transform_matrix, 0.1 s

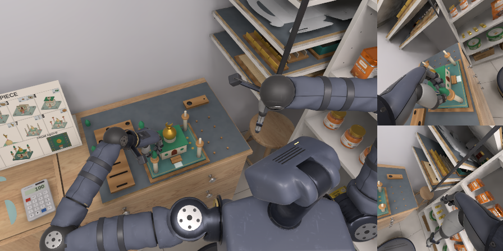R 329 -1 444, 0 0 -100, 87 -50 0, 96, tips 15 -12 123, 21 106 124, 4 106 125, -13 107 122, -28 104 102. L 379 340 173, 6 -6 -100, -66 75 -8, 13, tips 14 -31 124, 24 -59 125, 6 -59 124, -10 -43 56, -22 -42 51. Base. Camera -198 250 1077, 61 -4 -79, -3 -100 2
right matrix: 0.498 0.867 0.005 0.329 0.867 -0.498 0.000 -0.001 0.003 0.004 -1.000 0.444; gripper: 0.096; thumb: 0.015 -0.012 0.123; index: 0.021 0.106 0.124; middle: 0.004 0.106 0.125; ring: -0.013 0.107 0.122; little: -0.028 0.104 0.102
left matrix: -0.748 -0.661 0.056 0.379 -0.663 0.746 -0.058 0.340 -0.003 -0.081 -0.997 0.173; gripper: 0.013; thumb: 0.014 -0.031 0.124; index: 0.024 -0.059 0.125; middle: 0.006 -0.059 0.124; ring: -0.010 -0.043 0.056; little: -0.022 -0.042 0.051
base: 0.000 0.000 0.000

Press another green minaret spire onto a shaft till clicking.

right matrix: 0.498 0.867 0.003 0.330 0.867 -0.498 -0.001 0.000 0.001 0.004 -1.000 0.444
left matrix: -0.750 -0.660 0.046 0.378 -0.662 0.747 -0.057 0.341 0.004 -0.073 -0.997 0.163; gripper: 0.000; thumb: 0.017 -0.048 0.118; index: 0.022 -0.049 0.122; middle: 0.006 -0.052 0.122; ring: -0.010 -0.044 0.056; little: -0.021 -0.041 0.051
